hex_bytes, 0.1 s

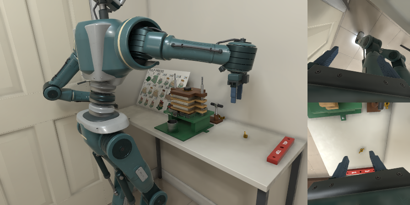R 366 284 883, -1 100 -1, 67 1 74, 58. L -299 523 1143, 4 99 -10, 83 -9 -55, 110. Base. Camera 1239, -2 30 95, 100 7 0

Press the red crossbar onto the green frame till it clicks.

7168228867F98069E4786800800800800800800000800800800
